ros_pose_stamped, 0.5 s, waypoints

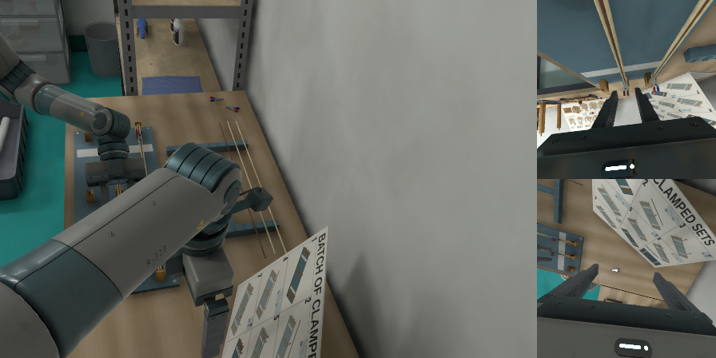R 395 -494 303, 0 0 -100, 0 -100 0, 128. L 349 -141 78, -11 -86 -50, 99 -13 0, 40. Base. Camera 271 -829 917, 38 62 -69, 90 -41 14
right_pose: {position: {x: 0.3953, y: -0.4940, z: 0.3028}, orientation: {x: -1.000, y: 0.000, z: 0.001, w: 0.001}}
right_gripper: {position: 0.1280}
left_pose: {position: {x: 0.3489, y: -0.1414, z: 0.0777}, orientation: {x: 0.652, y: 0.570, z: -0.377, w: 0.330}}
left_gripper: {position: 0.0402}
base: {forward: 0.0000, left: 0.0000, turn_left: 0.000}

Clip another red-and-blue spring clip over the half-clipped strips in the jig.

right_pose: {position: {x: 0.3953, y: -0.4941, z: 0.3028}, orientation: {x: -1.000, y: 0.000, z: 0.001, w: 0.001}}
left_pose: {position: {x: 0.3511, y: -0.1394, z: 0.1020}, orientation: {x: 0.652, y: 0.569, z: -0.377, w: 0.330}}
base: {forward: 0.0000, left: -0.0001, turn_left: 0.000}
